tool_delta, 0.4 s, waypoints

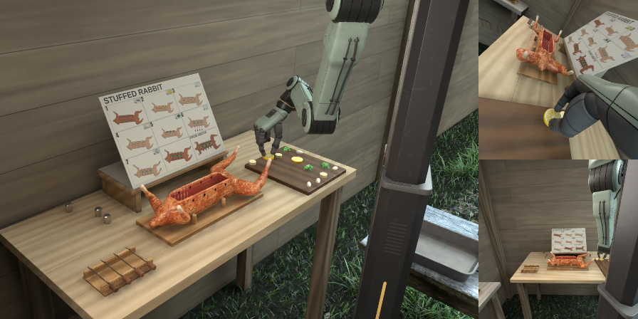R 141 755 1634, 2 100 -5, -92 0 -40, 10, tips 20 35 149, 21 74 151, 8 53 78, -14 51 69. Base. Camera 839, 2 44 90, 100 -4 0

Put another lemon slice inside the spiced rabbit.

R570624460499501496490t501508498i501492498m500499501r500499500 B500500500
